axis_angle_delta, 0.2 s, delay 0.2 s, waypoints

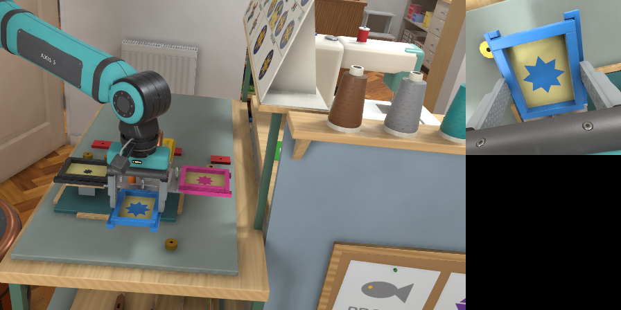R 664 -542 92, -1 1 -100, -98 18 1, 83. Camera 641 -1324 620, 22 86 -46, 97 -19 11

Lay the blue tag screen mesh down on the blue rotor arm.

position: -0.1 0.0 -0.2; rotation: -0.66 -0.18 -0.73 0.2; gripper: 9.9
